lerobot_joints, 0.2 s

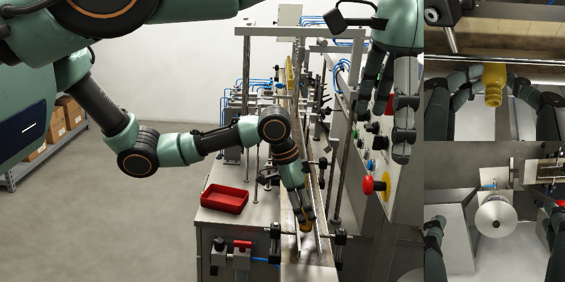R joints 105 -23 5 6 -109 -66, 634 11 593, 0 0 -100, 0 100 0, 126, tips 0 -75 146, 12 74 147, -12 74 147. L joints 20 19 90 19 -88 -90, 599 350 238, 37 -1 -93, 1 100 0, 25, tips 0 22 146, 12 -22 147, -12 -19 146. Torso joints 830. Camera 498 -450 759, -14 91 -40, 99 15 0
{"right_j1.pos": 105.3, "right_j2.pos": -22.8, "right_j3.pos": 4.7, "right_j4.pos": 6.1, "right_j5.pos": -108.8, "right_j6.pos": -65.9, "right_grip.pos": 100, "right_thumb_x.pos": 0.0, "right_thumb_y.pos": -74.9, "right_thumb_z.pos": 145.6, "right_index_x.pos": 11.5, "right_index_y.pos": 73.6, "right_index_z.pos": 146.7, "right_middle_x.pos": -11.5, "right_middle_y.pos": 73.6, "right_middle_z.pos": 146.7, "left_j1.pos": 20.0, "left_j2.pos": 18.9, "left_j3.pos": 90.4, "left_j4.pos": 19.2, "left_j5.pos": -88.2, "left_j6.pos": -90.1, "left_grip.pos": 20, "left_thumb_x.pos": 0.0, "left_thumb_y.pos": 22.3, "left_thumb_z.pos": 145.6, "left_index_x.pos": 11.5, "left_index_y.pos": -21.6, "left_index_z.pos": 146.8, "left_middle_x.pos": -11.5, "left_middle_y.pos": -18.7, "left_middle_z.pos": 146.4, "t1.pos": 829.8}

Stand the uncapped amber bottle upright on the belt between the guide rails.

{"right_j1.pos": 105.3, "right_j2.pos": -22.8, "right_j3.pos": 4.7, "right_j4.pos": 6.1, "right_j5.pos": -108.8, "right_j6.pos": -65.9, "right_grip.pos": 100, "right_thumb_x.pos": 0.0, "right_thumb_y.pos": -74.9, "right_thumb_z.pos": 145.6, "right_index_x.pos": 11.5, "right_index_y.pos": 73.6, "right_index_z.pos": 146.8, "right_middle_x.pos": -11.5, "right_middle_y.pos": 73.6, "right_middle_z.pos": 146.8, "left_j1.pos": 20.0, "left_j2.pos": 18.9, "left_j3.pos": 90.4, "left_j4.pos": 19.2, "left_j5.pos": -88.2, "left_j6.pos": -90.1, "left_grip.pos": 20, "left_thumb_x.pos": 0.0, "left_thumb_y.pos": 22.8, "left_thumb_z.pos": 145.1, "left_index_x.pos": 11.5, "left_index_y.pos": -21.6, "left_index_z.pos": 146.8, "left_middle_x.pos": -11.5, "left_middle_y.pos": -19.2, "left_middle_z.pos": 146.4, "t1.pos": 829.8}
